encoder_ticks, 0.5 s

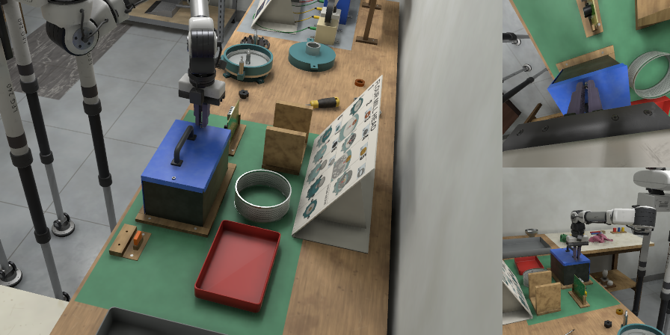R joints -70 107 89 128 76 80 -155, 614 32 162, 1 0 -100, 99 15 0, 8. Torso joints 631. Base. Camera 1191 -964 967, -30 71 -64, 90 44 7
1248,3263,3057,3506,2913,2962,281,8,631,0,0,2048

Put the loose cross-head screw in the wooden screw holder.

1261,3262,2938,3479,2840,3060,630,0,632,0,0,2048
